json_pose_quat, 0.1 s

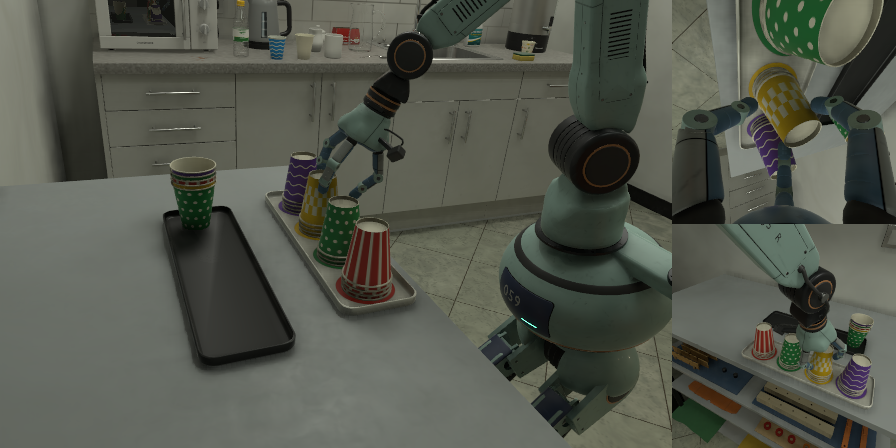R 395 -148 947, 40 -13 -91, 86 -29 42, 68, tips 0 -42 147, 37 21 147, -36 22 147. Base. Camera 756 667 1306, -37 -82 -44, -92 38 7
{"arm": {"position": [0.395, -0.148, 0.947], "rotation": [0.176, 0.792, 0.570, 0.127], "gripper": 0.068, "thumb": [0.000, -0.042, 0.147], "index": [0.037, 0.021, 0.147], "middle": [-0.036, 0.022, 0.147]}, "base": [0.000, 0.000, 0.000]}

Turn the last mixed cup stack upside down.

{"arm": {"position": [0.396, -0.148, 0.955], "rotation": [0.176, 0.790, 0.573, 0.128], "middle": [-0.036, 0.021, 0.147]}}
